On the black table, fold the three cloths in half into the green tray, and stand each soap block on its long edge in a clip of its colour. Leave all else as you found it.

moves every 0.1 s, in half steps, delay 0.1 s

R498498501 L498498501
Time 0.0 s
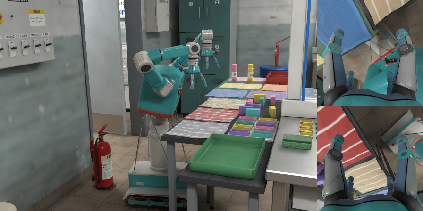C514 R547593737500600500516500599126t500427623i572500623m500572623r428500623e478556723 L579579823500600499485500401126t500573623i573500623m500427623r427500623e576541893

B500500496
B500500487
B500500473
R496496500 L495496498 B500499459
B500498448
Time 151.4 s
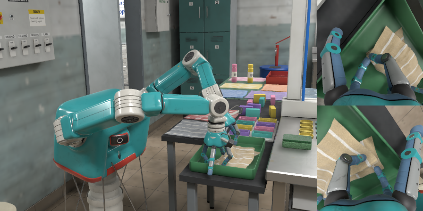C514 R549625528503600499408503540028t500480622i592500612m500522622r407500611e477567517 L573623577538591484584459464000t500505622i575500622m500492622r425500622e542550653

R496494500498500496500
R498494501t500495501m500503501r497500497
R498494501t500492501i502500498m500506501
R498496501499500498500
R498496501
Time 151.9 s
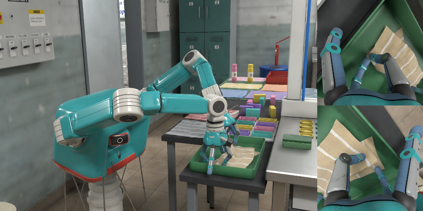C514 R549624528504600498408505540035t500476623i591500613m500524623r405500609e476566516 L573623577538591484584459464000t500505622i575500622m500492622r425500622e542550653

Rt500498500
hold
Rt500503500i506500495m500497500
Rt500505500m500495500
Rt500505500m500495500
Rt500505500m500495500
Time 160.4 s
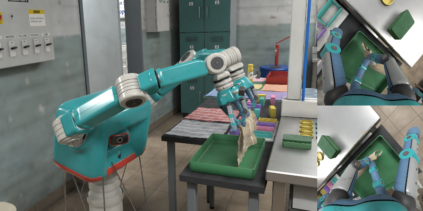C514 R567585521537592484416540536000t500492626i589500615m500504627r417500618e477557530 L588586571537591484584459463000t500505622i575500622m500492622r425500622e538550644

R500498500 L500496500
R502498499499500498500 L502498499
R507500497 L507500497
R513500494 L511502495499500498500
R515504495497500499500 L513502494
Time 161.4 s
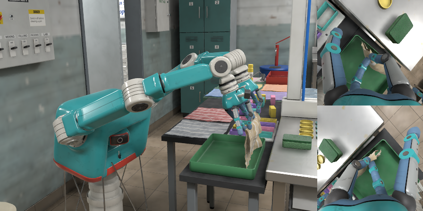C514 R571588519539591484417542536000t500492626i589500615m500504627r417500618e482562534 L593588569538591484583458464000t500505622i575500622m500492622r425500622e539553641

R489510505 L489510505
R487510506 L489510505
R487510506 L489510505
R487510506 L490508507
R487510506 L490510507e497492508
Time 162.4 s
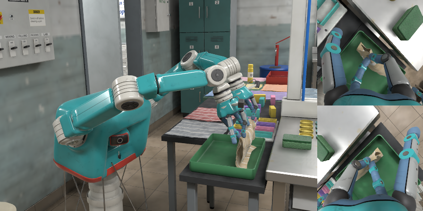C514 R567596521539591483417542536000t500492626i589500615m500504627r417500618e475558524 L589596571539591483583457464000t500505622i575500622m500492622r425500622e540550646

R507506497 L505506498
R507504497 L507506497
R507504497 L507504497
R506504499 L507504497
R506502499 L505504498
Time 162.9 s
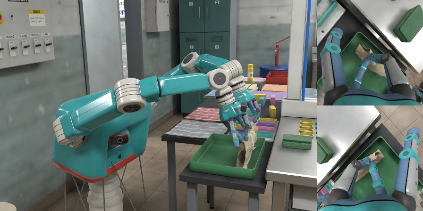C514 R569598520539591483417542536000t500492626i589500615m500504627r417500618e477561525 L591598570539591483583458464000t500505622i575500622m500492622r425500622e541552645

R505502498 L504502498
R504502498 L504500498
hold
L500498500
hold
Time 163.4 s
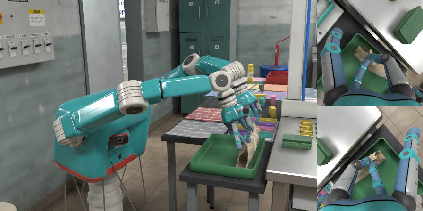C514 R571599519539591483417542536000t500492626i589500615m500504627r417500618e478562526 L592600569539591483583458464000t500505622i575500622m500492622r425500622e541554644

hold
hold
hold
R500496500
R504494498 L500496500
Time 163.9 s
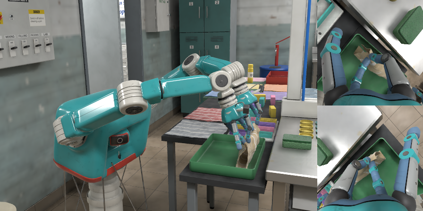C514 R571599519539591483417542536000t500492626i589500615m500504627r417500618e478562525 L592600569539591483583458464000t500505622i575500622m500492622r425500622e541554644

R505494498 L502494499
R507494497 L502492499
R509492496 L502492499
R509490496 L502492499
R507494497 L502496499
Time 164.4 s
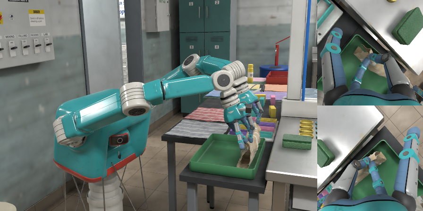C514 R573599518539591483417542536000t500492626i589500615m500504627r417500618e481565529 L593599569539591483583458464000t500505622i575500622m500492622r425500622e541554643

R505500498 L500502500
R502506499 L496508502501500502500
R496508502 L495512504
R492510501501500502500 L493512503
R491510504 L491512504501500502500
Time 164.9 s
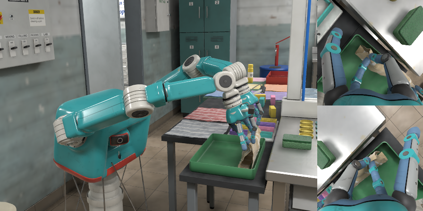C514 R574600518538591483417542536000t500492626i589500615m500504627r417500618e482567530 L593601569538591484583459464000t500505622i575500622m500492622r425500622e542555643

R489510505502500504500 L491510504
R486508504 L489510505502500504500
R485510506502500504500 L486510508502500504500
R482512508502500505500 L482512508502500504500
R480514509502500505500 L480514509502500505500
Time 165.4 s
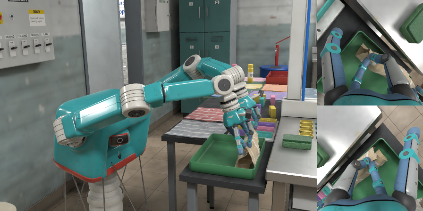C514 R571603519536592484415539536000t500492626i589500615m500504627r417500618e480565526 L591605570536592485584461463000t500505622i575500622m500492622r425500622e542555644

R478512510502500505500 L478514510503500507500
R478510510502500505500 L478514510503498507500
R479512511503500507500 L478512510502500505500
R476512510503500507500 L478512510502500505500
R476512510503500507500e490490491 L476510510503500507500
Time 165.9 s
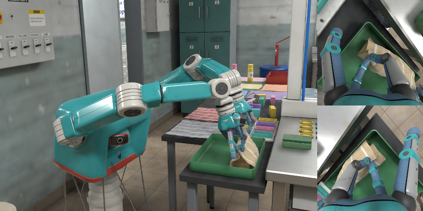C514 R566608521531594487413533537000t500492626i589500615m500504627r417500618e477564522 L585609572531594487586467462000t500505622i575500622m500492622r425500622e543555647

R475510509503500507500 L476510510504500509500
R476508510503500507500 L478510510503500507500
R476508510504500509500 L478512510503500507500
R478508510504500509500 L479510511504500509500
R478506510504500509500 L479508511504500509500
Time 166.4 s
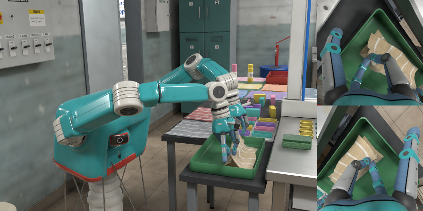C514 R560611524524597490411526538000t500492626i589500615m500504627r417500618e475562520 L579613575524597490589474462000t500505622i575500622m500492622r425500622e544554648

R478506510504500509500 L478508510504500509500
R476506510504500509500 L478508510504500509500
R476508510504500509500 L478508510504500509500
R476506510504500509500 L478508510504500509500
R478506510504500509500 L480508509504500509500
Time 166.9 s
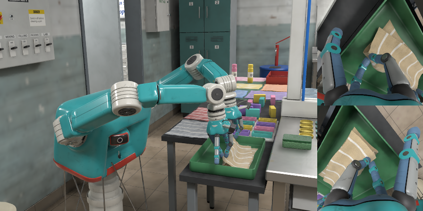C514 R554614526515599494409517539000t500492626i589500615m500504627r417500618e474561518 L573616577516599494590483461000t500505622i575500622m500492622r425500622e545555650

R479506507503500507500 L482506508501500508500
R483508505502500505500 L484506507502500505500
R485508506502500505500 L485508506502500505500
R485508506502500505500 L487508506502500505500
R487508506502500504500 L489508505502498505500
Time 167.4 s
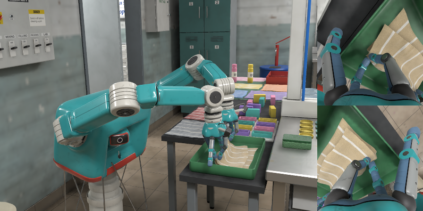C514 R549617528509600497409510539000t500492626i589500615m500504627r417500618e473562516 L569619579509600496591490460000t500505622i575500622m500492622r425500622e545556650

R489508505502500504500 L489508505
R491508504502500504500 L489508505501500502500
R492506506 L493506505501500502500
R493502503501500502500 L495504502501500502500
L496502502
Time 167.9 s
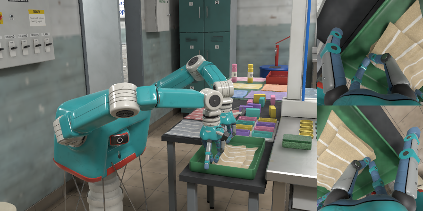C514 R546620530506600498408506539000t500492626i589500615m500504627r417500618e473562515 L566622580506600498592494461000t500505622i575500622m500492622r425500622e546557651

R498498501
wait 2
Rt500510495i501500499m500489495r499500499 Lt500484488i502500499m500525481r498500499
Rt500502497i504500497m500498498r494500496 L498496501t500495495i510500495m500512491r490500495
Rt500493497m500509497r489500492 Lt500508500i513500493m500496499r487500493
Rt500491497m500516498r488500491 Lt500512502i516500490m500490502r484500490
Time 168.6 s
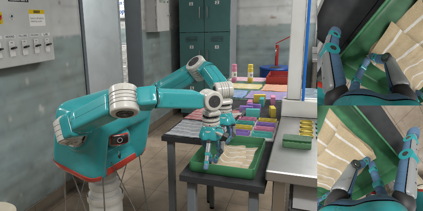C514 R546620530505600498408505539000t500491626i589500615m500504627r414500616e473562515 L566623581505600498592495461000t500506621i580500620m500493621r420500620e546557651

Rt500491497i503500497m500520496 Lt500513503i513500491m500488503r487500491
Rt500494499i503500497m500513497 Lt500508502m500491503
Ri503500497m500505499 Lt500503500i505500496m500496501r495500496
Rt500500501 Lm500499500
Ri504500497 Lt500499500
Rm500499500
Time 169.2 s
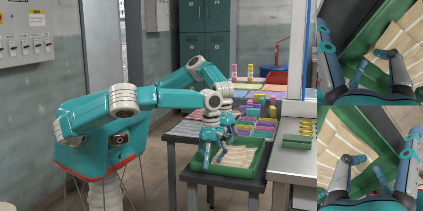C514 R546620530505600498408505539023t500482623i591500613m500519623r404500609e473562515 L566623581505600498592494461023t500518623i596500609m500482623r404500609e546557651

R498496501
Ri503500497 L498496501
Ri503500497
R500496500 L502496499
R505498498 L505496498
R509500496 L509496496
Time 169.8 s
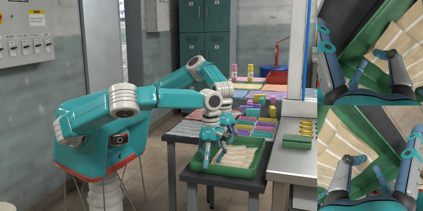C514 R546620530505600498408505539022t500482623i593500611m500518623r404500608e473562515 L566622580505600498592494461022t500518623i596500609m500482623r404500609e546557651

R509500496 L511496495
R512498497 L511496495
R512498497 L511494495
R513500494 L511496495
R513500494 L511496495
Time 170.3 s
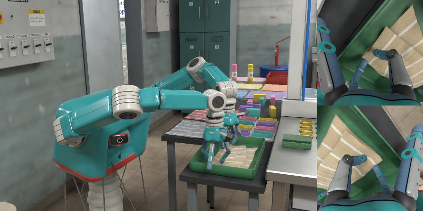C514 R549620528505600498408505539022t500482623i593500611m500518623r404500608e475564517 L569622579505600498592495461022t500518623i596500609m500482623r404500609e547558649

R515498495 L511496495
R517496495 L511496495
R518498496 L510496493
R517498495 L510494493
R517498495 L510494493
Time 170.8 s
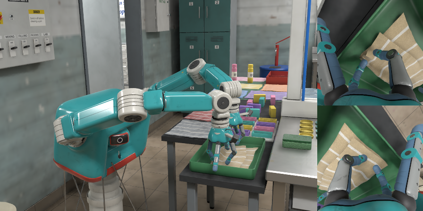C514 R554621527505600498408505540022t500482623i593500611m500518623r404500608e479568521 L573622577505600498592495461022t500518623i596500609m500482623r404500609e547560646

R517496495 L510496493
R518496496 L508496494
R517496495 L508496494
R515498495 L508496494
R512500497 L505500496
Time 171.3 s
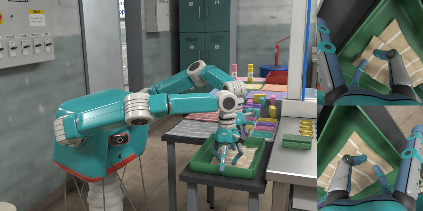C514 R559621525505600499408505539022t500482623i593500611m500518623r404500608e484573527 L576621576505600498592495461022t500518623i596500609m500482623r404500609e547562644

R506502499 L502502499
R500502500 L500502500
R497504499 L500502500
L498502501
R500500500 L498500501
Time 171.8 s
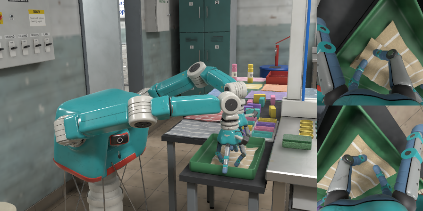C514 R560622524505600498408505539022t500482623i593500611m500518623r404500608e486576529 L577622575505600498592495461022t500518623i596500609m500482623r404500609e547563642

hold
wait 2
R498498501 L498498501
hold
R498500501 L498500501
R498502501 L498502501
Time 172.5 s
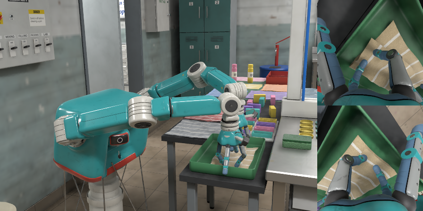C514 R561623524505600498408505539022t500482623i593500611m500518623r404500608e486576529 L577623575505600498592495461022t500518623i596500609m500482623r404500609e547563642

hold
R498500501 L499500503
hold
L500498500
hold
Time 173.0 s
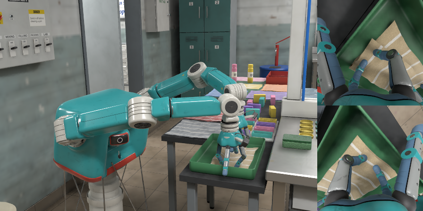C514 R561624524505600498408505540022t500482623i593500611m500518623r404500608e486576529 L577624575505600498592494461022t500518623i596500609m500482623r404500609e547564643

L498498501
hold
hold
R498498501 L498498501
R498500501
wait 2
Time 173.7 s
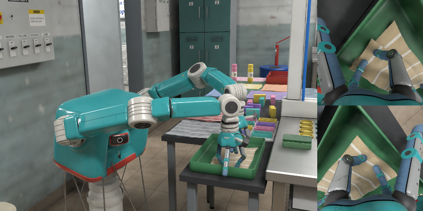C514 R560624524505600498408505539022t500482623i593500611m500518623r404500608e486576529 L577624575505600498592495461022t500518623i596500609m500482623r404500609e547564643

hold
L498498501
R498498501 L498500501
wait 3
R499500503
L498500501
Lm500499501
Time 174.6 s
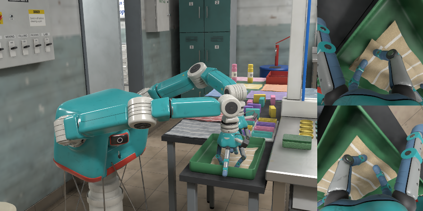C514 R560624524505600498408505540022t500482623i593500611m500518623r404500608e486576528 L577624575505600498592495461022t500518623i596500609m500483623r404500609e547564643

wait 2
R498500501
L500500500
R500500500m500501501
Lm500498501
hold
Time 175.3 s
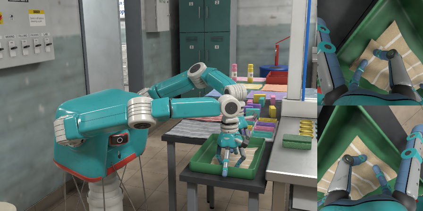C514 R560625525505600498408505540021t500482623i593500611m500517622r404500608e486576528 L577625575505600498592495461021t500518623i596500609m500483623r404500609e547564643

Rm500502501
Lm500497502
Rm500502502 L500500500
R500500500 L502500499
R502500499499500498500m500503502 L504500498
R504500498 L505502496
R505500498 L507502495
R505502498499500498500 L507502497
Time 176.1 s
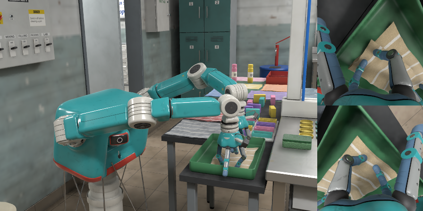C514 R561624524505600498408506540022t500482623i593500611m500518624r404500608e486577529 L578624574505600498592495461022t500518623i596500609m500482624r404500609e547565642

R505502498 L507502497m500498500
R505500498497500499500 L508502494499500498500
R505500498497500499500 L508502494
Rm500502500 L507500495m500499501
R505502496498500496500 L507500495
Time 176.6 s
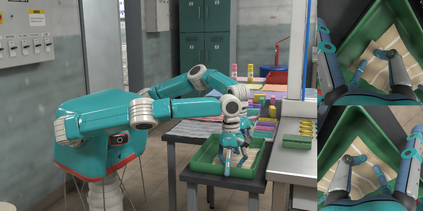C514 R562624524506600497408507540022t500482623i593500611m500518624r404500608e487578531 L580624573505600498592494461023t500518623i596500609m500481623r404500609e547566640

R505500498 L507500495499502498500
R504500498m500501501 L507502497
R504500498 L505502498499500498500
hold
R502500499 L502502499m500499501
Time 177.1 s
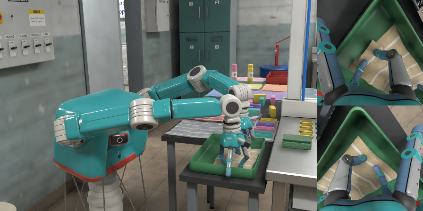C514 R563624523508600497409508540022t500482623i593500611m500518623r404500608e487579531 L581624572506600497592493460022t500518623i596500609m500482623r404500609e547567639

L502500499
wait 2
Rm500501501
hold
R500498500 L501498502
R498494501 L499494503
R496486500 L496488502499500498500
R494480501 L495482502
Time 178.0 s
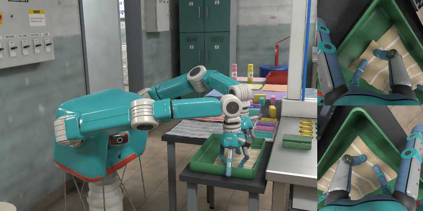C514 R563624523507600497408508539022t500482623i593500611m500518623r404500608e487579532 L581624572506600497592493460022t500518623i596500609m500482624r404500609e547567638

R490478502m500500499 L492478506m500501499
R488480503m500499499 L490480507499500498500
R486482504 L487484506
R483486505499500498500 L486486508
R478490510 L482488510e493478514
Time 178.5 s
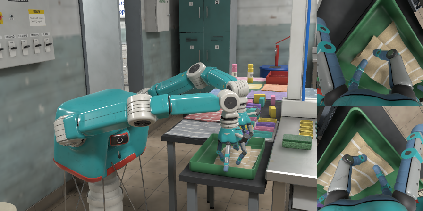C514 R561620524508600497408508539022t500482623i594500611m500518623r404500608e485574528 L579620573508600497591492460022t500518623i596500609m500482623r404500609e546564641

R474490509 L479490511499500498500e495478518
R472490510 L477492512
R472494510 L477494512
R473496512e473474479 L476496510
R471496513501500497500e475474478 L477496512499500498500
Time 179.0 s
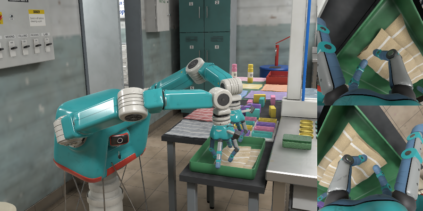C514 R555618526508600496409509539022t500482623i594500611m500518623r404500608e478566520 L574618576509600497591491460022t500518623i596500609m500483623r404500609e545559646

R470496511e477476482 L480496513
R473498508e480484485 L479498511
R478496510 L482496510
R480496509 L484494509
R485496506 L490496507
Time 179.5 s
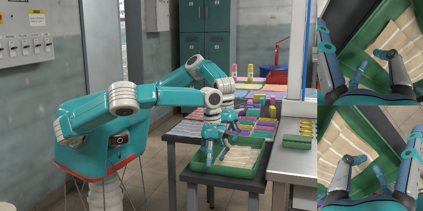C514 R548618529510599496409510539022t500482623i594500611m500518623r404500608e472561516 L569618579509599496591490460022t500518623i596500609m500483623r404500609e545555650

R493498503 L493498503
R496498502
hold
R498496501
hold
Rt500499500 L498496501t500501500m500499500
R498490501 L498490501
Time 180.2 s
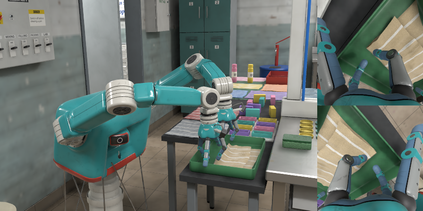C514 R546618530510599496409510539022t500482623i594500611m500518623r404500608e471560515 L567618580509599496591490460022t500518623i596500609m500483623r404500609e545554651

R496482502t500498500m500502500 L498482501t500502500m500498500
R496472502 L496472502
R497462503t500497500m500504500 L497462503t500503500m500497500
R495458509500506500500 L504458505500504500500
R496460517501512502500t500496500m500504500 L513460505501510502500t500504500m500496500
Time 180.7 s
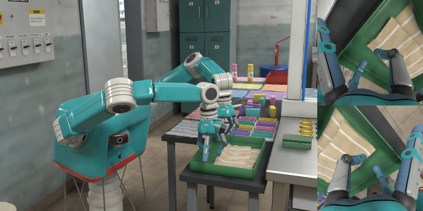C514 R546613530510599496409510540026t500480623i594500611m500520623r404500608e470558515 L567613580509599496591490460026t500520623i596500609m500481623r404500609e544553651

R497466528502520504500 L527466506502520504500
R498470536502526505500t500497500m500503500 L540472507504528505500t500503500m500496500
R498476540502530505500 L547478508504530505500t500502500
R499482542504530505500t500497500m500503500 L547480508504530505500t500503500m500497500
R499484542504530505500t500498500i503500497 L548484510504530505500
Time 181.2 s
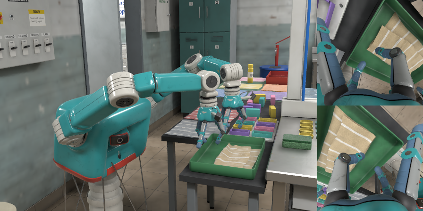C514 R545605537506600497418506557035t500476623i594500611m500524623r404500608e472554522 L575605581505600497582494443035t500524623i596500609m500476623r404500609e545555649

R500486539502530505500t500498500m500503500 L545486509504530505500t500502500m500497500
R499488533502526505500 L538488507503526503500m500498500
R499488527503520503500t500499500 L530488504502522504500t500501500
R497490519503514501500 L520490502501514502500
R499494512501508502500 L512494503501508502500
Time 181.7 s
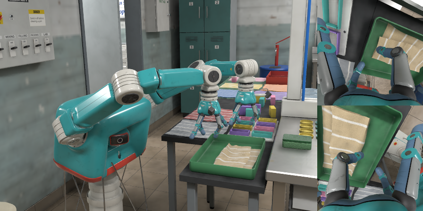C514 R545602547501600499434501576041t500473623i594500611m500527623r404500608e475554529 L587602583500600499566499425041t500527623i596500609m500473623r404500609e545562642

R499496507501504502500 L505496502500504500500
hold
hold
hold
R497498499 B500501501
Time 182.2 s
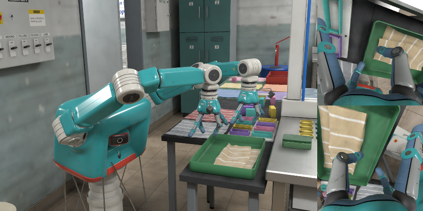C514 R545601549500600500438500578041t500473623i594500611m500527623r404500608e475554530 L589601583500600500563500422041t500527623i596500609m500473623r404500609e545563639

B497501508
B491500521
R498494505 L495494504 B484500538
R499494507 L496494506 B479500553
B474501568
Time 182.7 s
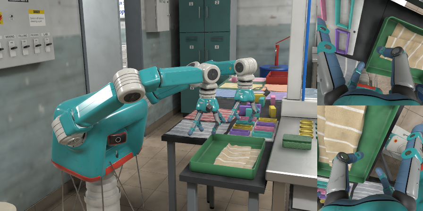C514 R544601557500600500433500575041t500473623i594500611m500527623r404500608e475554533 L586601594500600500567500426041t500527623i596500609m500473623r404500609e541563646

L500498504 B471502580
R499498503 B469503589
B468505595
L501498502 B469507595
B472509589
